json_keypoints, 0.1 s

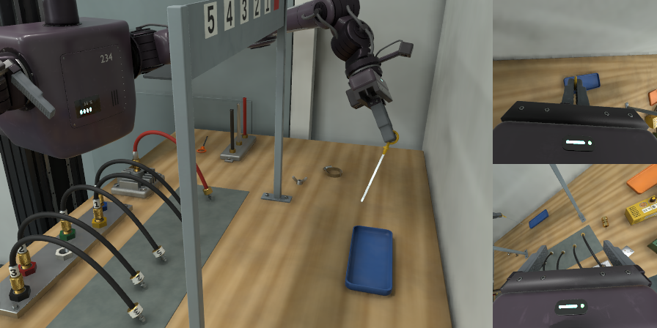R 360 -345 283, 72 17 -68, -9 -94 -33, 110. L 742 162 190, 54 -36 -76, -2 -91 41, 4. Base. Camera 935 -678 493, -48 78 -40, 86 52 0
{"right": {"points": [274.0, -365.7, 364.2, 365.6, -284.2, 304.3, 354.3, -406.5, 261.7]}, "left": {"points": [677.0, 204.3, 281.1, 741.9, 150.6, 194.8, 742.5, 172.5, 184.9]}, "base": [0.0, 0.0, 0.000]}

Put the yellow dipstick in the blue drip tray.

{"right": {"points": [273.7, -366.3, 363.9, 365.4, -284.8, 304.1, 354.1, -407.1, 261.5]}, "left": {"points": [676.7, 203.8, 281.4, 741.8, 152.0, 194.3, 742.3, 170.2, 186.2]}, "base": [2.4, 2.7, -0.012]}
